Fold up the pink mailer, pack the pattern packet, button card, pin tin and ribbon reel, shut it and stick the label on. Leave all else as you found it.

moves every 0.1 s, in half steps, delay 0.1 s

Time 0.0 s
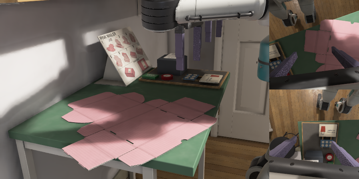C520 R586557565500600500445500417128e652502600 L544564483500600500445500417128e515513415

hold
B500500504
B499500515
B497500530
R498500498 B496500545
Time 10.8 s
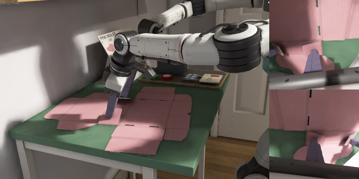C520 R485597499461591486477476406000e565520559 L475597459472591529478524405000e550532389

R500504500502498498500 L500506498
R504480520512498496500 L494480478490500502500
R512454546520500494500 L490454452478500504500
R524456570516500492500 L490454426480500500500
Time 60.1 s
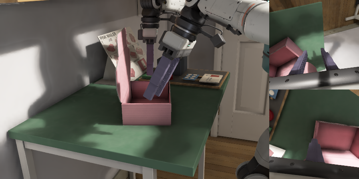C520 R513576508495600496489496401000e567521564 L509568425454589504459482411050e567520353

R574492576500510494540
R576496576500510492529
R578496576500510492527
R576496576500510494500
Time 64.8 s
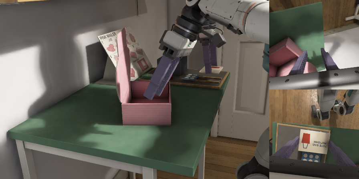C520 R580587543511599493455499411107e625517602 L509568425454589503459482411050e567520353

hold
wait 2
R496454500
R486414500
R454424500500492500500
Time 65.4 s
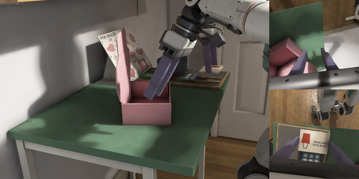C520 R580583544511599493455499411107e624516602 L509568425454589503459482411050e567520353

R420456499500484500500e420510481
R398480499500480498500e408512475
R394494495502482500500
R402500475502484502500
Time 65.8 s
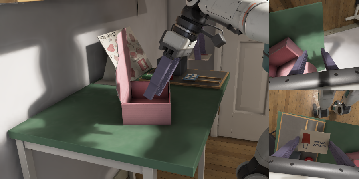C520 R565571544512599494464499407107e610517599 L509568425454589503459482411050e567520353

R412504449500486502500
R426504426500488502500
R441504410500492504500e416492439
R447504404500494504500e422486436
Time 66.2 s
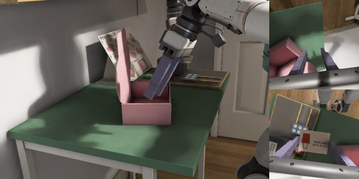C520 R546572534513599495474499403107e589521588 L509568425454589503459482411050e567520353

R449502404500494502500e428492432
R449504404500492502500
R449504404500494502500
R451504404498494502500
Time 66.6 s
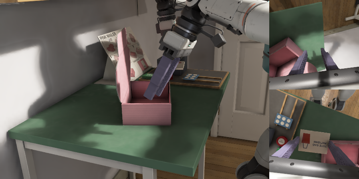C520 R534572513513599497479500402107e573518572 L509568425454589503459482411050e567520353

R449504404498494502500
R449504404498494502500
R449504402500492502500
R449506404500492502500
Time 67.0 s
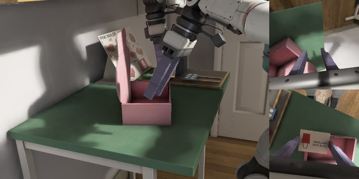C520 R523573492513599497484499401107e561518552 L509568425454589503459482411050e567520353

R451514410500494504500
R462548432498496504500
R476580458
R488600482
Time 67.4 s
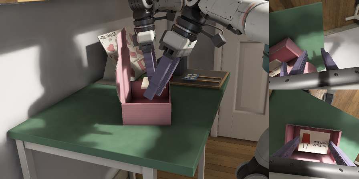C520 R513578474513599498489500401107e557517529 L509568425454589503459482411050e567520353

R496600496
R500578500
R500548500500498500515
R500522500
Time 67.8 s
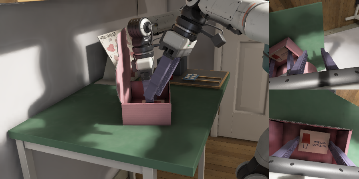C520 R512598472513599497489499401107e558526525 L509568425454589503459482411050e567520353

hold
hold
hold
hold
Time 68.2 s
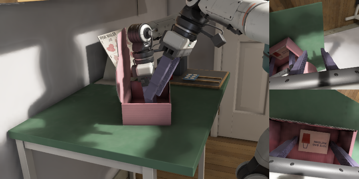C520 R512600472513599498490499401122e558527524 L509568425454589503459482411050e567520353

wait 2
R502454500
R504408502
R506390508
R512398520500502500497
